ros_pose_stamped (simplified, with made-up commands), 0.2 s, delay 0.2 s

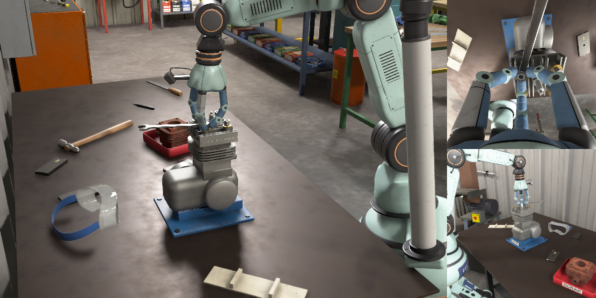R 416 183 263, 6 3 -100, 11 -99 -2, 15, tips 0 -16 146, 13 8 146, -12 7 145. Base. Camera -22 1242 711, 32 -86 -41, -94 -34 0
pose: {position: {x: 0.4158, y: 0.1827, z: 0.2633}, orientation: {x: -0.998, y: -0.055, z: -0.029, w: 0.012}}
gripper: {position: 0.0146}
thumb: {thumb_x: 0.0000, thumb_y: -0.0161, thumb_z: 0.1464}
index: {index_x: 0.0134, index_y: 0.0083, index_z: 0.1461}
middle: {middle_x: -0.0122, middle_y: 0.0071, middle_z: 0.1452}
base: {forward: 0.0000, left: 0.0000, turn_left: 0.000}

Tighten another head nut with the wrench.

pose: {position: {x: 0.4159, y: 0.1826, z: 0.2760}, orientation: {x: -0.998, y: -0.054, z: -0.031, w: 0.013}}
gripper: {position: 0.0000}
thumb: {thumb_x: 0.0000, thumb_y: -0.0019, thumb_z: 0.1395}
index: {index_x: -0.0026, index_y: -0.0036, index_z: 0.1361}
middle: {middle_x: 0.0009, middle_y: -0.0029, middle_z: 0.1381}
base: {forward: 0.0001, left: -0.0002, turn_left: -0.001}
